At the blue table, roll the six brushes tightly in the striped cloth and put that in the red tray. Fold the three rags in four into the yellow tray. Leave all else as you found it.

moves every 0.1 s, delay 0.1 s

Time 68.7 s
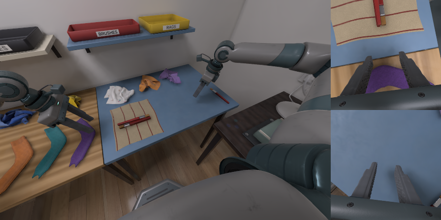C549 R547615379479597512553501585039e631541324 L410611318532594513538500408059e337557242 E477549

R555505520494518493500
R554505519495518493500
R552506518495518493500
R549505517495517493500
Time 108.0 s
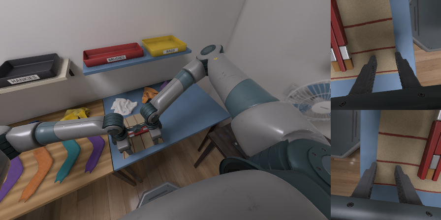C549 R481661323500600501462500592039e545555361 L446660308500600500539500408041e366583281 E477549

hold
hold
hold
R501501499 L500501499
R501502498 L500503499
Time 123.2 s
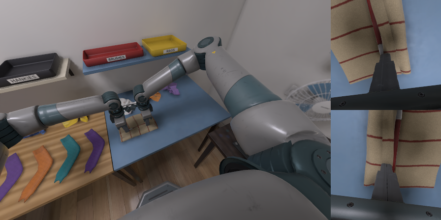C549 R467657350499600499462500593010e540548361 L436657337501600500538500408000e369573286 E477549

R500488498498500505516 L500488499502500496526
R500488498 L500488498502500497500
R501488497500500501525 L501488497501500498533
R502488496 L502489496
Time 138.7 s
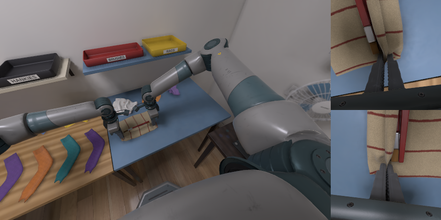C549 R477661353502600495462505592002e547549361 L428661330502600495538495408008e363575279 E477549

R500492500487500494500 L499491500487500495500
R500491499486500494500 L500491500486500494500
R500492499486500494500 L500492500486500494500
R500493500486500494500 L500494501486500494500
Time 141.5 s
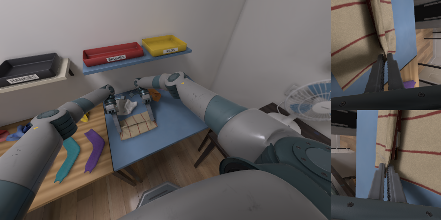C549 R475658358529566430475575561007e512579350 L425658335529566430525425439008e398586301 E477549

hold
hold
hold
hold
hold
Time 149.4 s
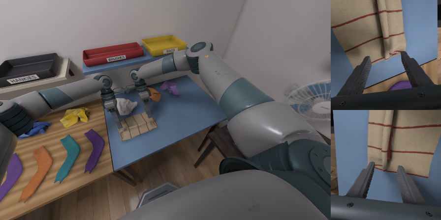C549 R469648361515593467464537586050e534551360 L427648342514593466536463414066e376567293 E477549

R494507480510500505513 L519507492510500504504
R496506482508500504500 L516505492508500503500
R498508484506500503500 L513508491506500502500
R500508489 L508508493
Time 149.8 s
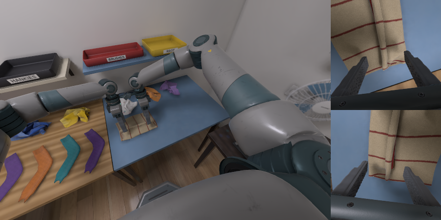C549 R467651354509597478463523590080e535546360 L433651340509597478537476410080e374566292 E477549

R501507492 L504508494
R502506493 L503507494
R503505494 L503505493
R504503492 L503502492
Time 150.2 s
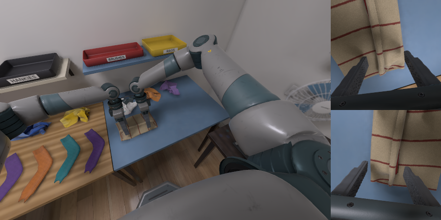C549 R467654351508598481462521590080e535546360 L436654338508598481537479410080e373568291 E477549

R504500490 L503500491
R505499489 L504499489
R505498488 L505498488
R506498487 L506498487
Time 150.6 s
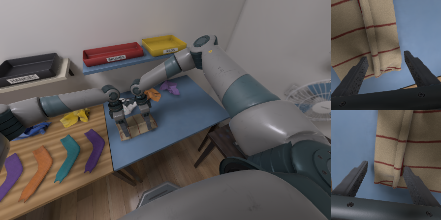C549 R468655348508598481462521590080e536546360 L437655335508598481537479410080e372568290 E477549

R506498486 L506499486
R506499485 L506499484
R507499484 L507499483
R507499483 L507499482e498500498
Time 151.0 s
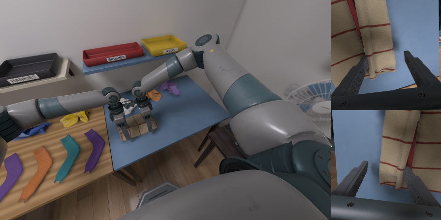C549 R470655343508598481462521590080e538546360 L439655330508598481537479410080e371568289 E477549

R508499482 L508500482e498500498
R508499482 L507499482e498500498
R508500482 L507499482e498501498
R507499483 L507499483
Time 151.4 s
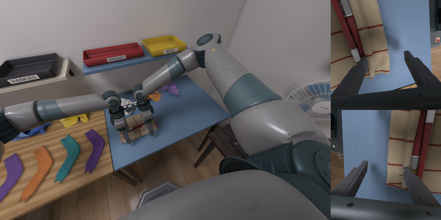C549 R473655337508598481463521590080e539545360 L441655324508598481537479410080e370569288 E477549

R507499483 L507499484
R506499485 L507499485
R506500486 L506499486
R505499489 L505499488
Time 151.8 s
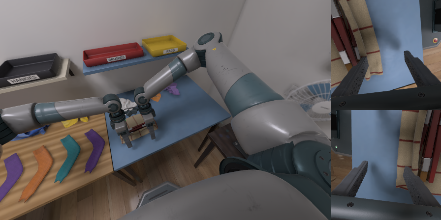C549 R475655332508598481462521590080e540544360 L444655318508598481537479410080e369569287 E477549

R504499490 L504499491
L502500494
L501500497
hold
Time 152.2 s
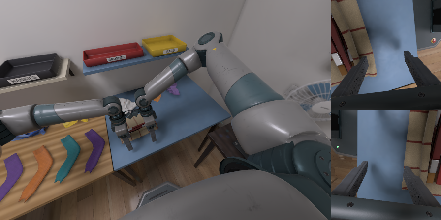C549 R476655328508598481463521590080e540544361 L445655315508598481537479410080e368569287 E477549

hold
R501498506500500500494 L496497502500500500493
R501496513500500500485 L492495504500500500484
R502494520e505497500 L487494507
R502493523500500500495 L484494509500500500496
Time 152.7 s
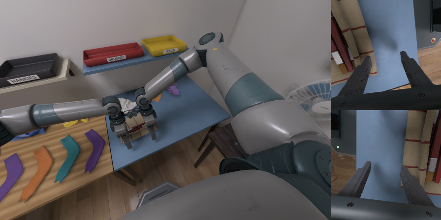C549 R476654330508598481462521590065e541544361 L444654316508598481537479410064e368569286 E477549

R502494525 L483494510
R501495526 L482495511
R501498528 L481498512
R502501528 L480501513
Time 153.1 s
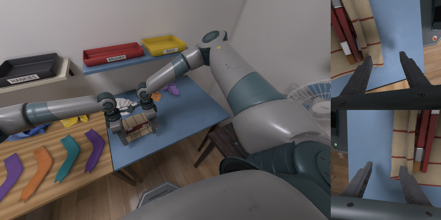C549 R477652339508598481462521590060e544543361 L438652320508598481537479410060e365567284 E477549

R502504525 L481504511
R501506520 L485506509
R501508512 L491508505e500501500
R500509505e494505500 L497509502
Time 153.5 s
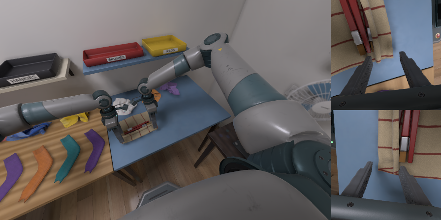C549 R477654349508598480462521590060e545545361 L431654324508598480537479410060e364567282 E477549

R501511501e494506500 L500511500
R500512499 L501512499
R500511499 L500511499
R500508499 L500508499
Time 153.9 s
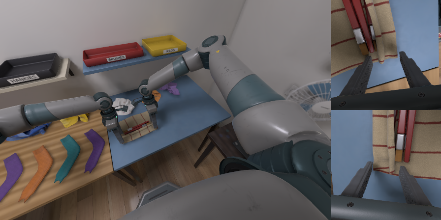C549 R478658351508598481462521590060e544547361 L430658325508598480537479410060e364568283 E477549

R502504497 L501504497
R503502494 L503502493
R504500490 L504500490
R505499488 L505499487
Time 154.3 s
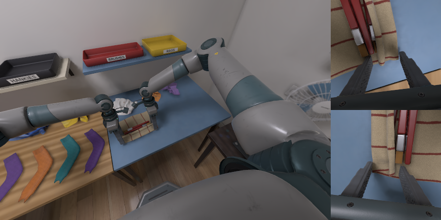C549 R478660350508598481462521590060e544549361 L430660324508598481537479410060e364570282 E477549

R506499486 L506499486
R507499484 L507499485
R507499483 L507499484
R508499481 L507499482
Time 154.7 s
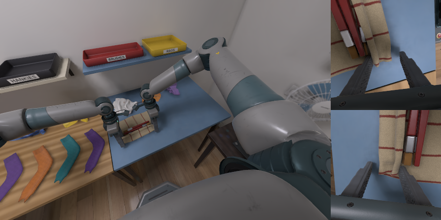C549 R480660345508598481462521590060e546548361 L432660319508598481537479410060e363570281 E477549

R509499479e502497500 L508499480
R510499477e502495500 L509499479
R510499477 L509499478
R510499476 L509499478
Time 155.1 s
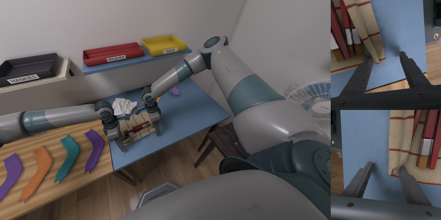C549 R483660338508598481462521590060e547547361 L435660313508598481538479410060e362571280 E477549

R511499476 L510499477
R510499476 L510500477
R510499476e505509500 L510500477
R510500476e509514501 L509499478e500502499
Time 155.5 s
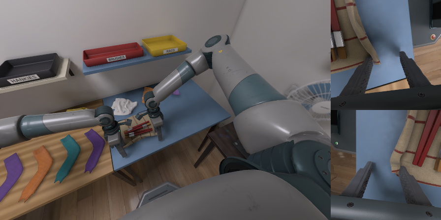C549 R486660330508598481462521590060e548546361 L438660305508598481537479410060e361572278 E477549

R509500477e509514501 L508499479e500501499
R509499479 L508499481
R508499481 L507500482
R507499483 L506499485
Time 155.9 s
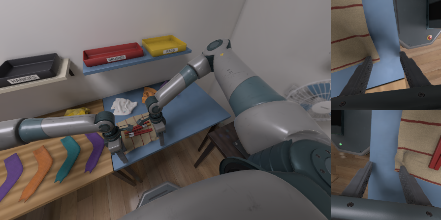C549 R489660322508598481462521590060e550550361 L441660298508598481538479410060e360573278 E477549

R506500486 L505499488
R505500489 L504499490
L503499493
R501499496
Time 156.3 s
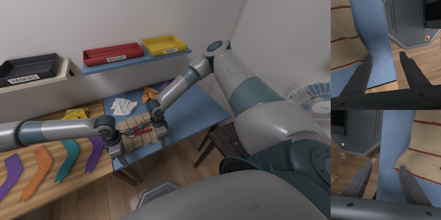C549 R492661317508598481462521590060e551551361 L443660293508598481537479410060e361574278 E477549

hold
hold
hold
R501493499 L500494499
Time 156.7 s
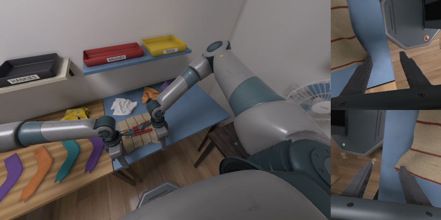C549 R492660316508598481462521590060e551551361 L443660292508598481537479410060e361574277 E477549

R501488499 L500488499
R501483499 L499483499
R500483500 L498482499501500500500
R494484504502500500500 L493483500502500499500
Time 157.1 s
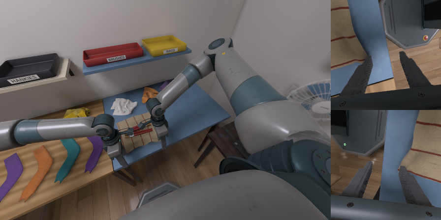C549 R492656316508598481462521590060e552549361 L443656292508598481537479410060e360572277 E477549

R487487509503500501500 L488484502504500497500
R475489517504500502500e484489499 L481485506507499495500
R465491525506500503500 L474486509510499493500
R457491531507500503500 L469487511512498491500
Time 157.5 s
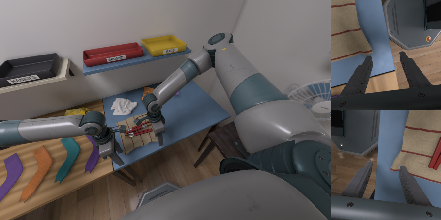C549 R486652320507599484462517591060e549545361 L438651294512598487537483409060e355568272 E477549

R453492534508500503500 L465487513513498490500
R452493535508500503500 L466487514514498490500
R455494534508500504500e470495496 L468488514513499490500
R462495529507500504500 L473490512512499492500
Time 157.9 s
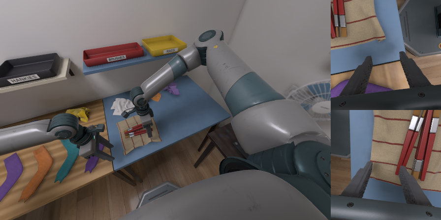C549 R469649333503600493462508592060e540542361 L426646299525597503538493408060e343566252 E477549

R470495523506500503500 L479492510509499494500
R483497513504500502500 L488495506
hold
L500499500501500500500
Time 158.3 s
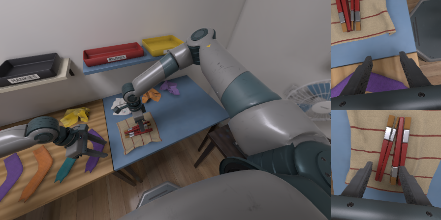C549 R459648341501600499462501592060e532541359 L419644302531594513538500408060e337565237 E477549

R501499500
hold
L501499499
hold
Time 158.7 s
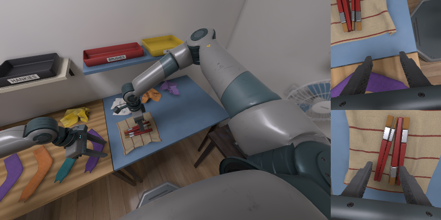C549 R459648341500600500462500592060e532541359 L419644302531594513538500408060e337565236 E477549

R502500499 L502499500
L503499500
hold
R502499500
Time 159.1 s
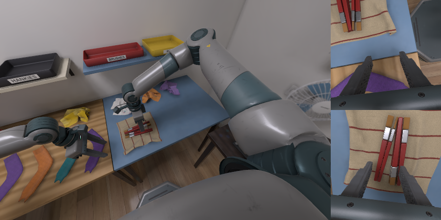C549 R459648341500600500462500592060e532541359 L419644302531594513538500408060e337565236 E477549

hold
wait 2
R503504498500502500490
R506508496500504500477
R509513494500506500500
